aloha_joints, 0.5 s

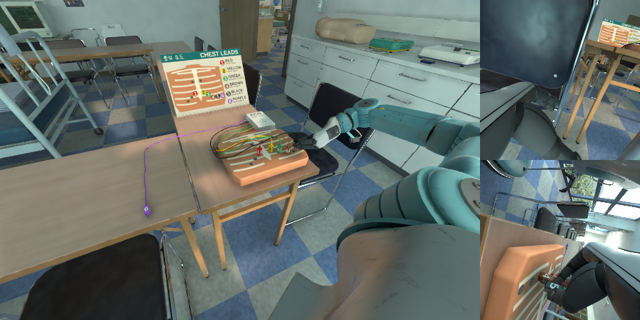R joints 123 112 -116 78 -28 75 15, 401 -583 804, 83 7 -56, -8 100 0, 0, tips 16 36 123, 16 58 124, 6 45 63. L joints -33 41 -29 114 23 13 46, 208 114 569, 6 -82 -56, -100 -7 -1, 96, tips 15 12 123, 21 -106 124, 4 -106 125. Torso joints 131. Base. Head -48 42. Camera 208 -62 1187, 50 -55 -67, -74 -67 0
[-0.584, 0.723, -0.503, 1.987, 0.406, 0.228, 0.802, 1.00, 0.015, 0.012, 0.123, 0.021, -0.106, 0.124, 0.004, -0.106, 0.125, 2.153, 1.961, -2.032, 1.356, -0.481, 1.318, 0.255, 0.00, 0.016, 0.036, 0.123, 0.016, 0.058, 0.124, 0.006, 0.045, 0.063, 0.131, 0.000, 0.000, 0.000, -0.837, 0.734]

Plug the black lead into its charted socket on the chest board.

[-0.584, 0.723, -0.503, 1.987, 0.406, 0.228, 0.802, 1.00, 0.015, 0.012, 0.123, 0.021, -0.106, 0.124, 0.004, -0.106, 0.125, 2.157, 1.954, -2.057, 1.343, -0.471, 1.311, 0.234, 0.00, 0.021, 0.071, 0.105, 0.023, 0.023, 0.104, 0.006, 0.045, 0.063, 0.131, 0.000, 0.000, 0.000, -0.837, 0.734]
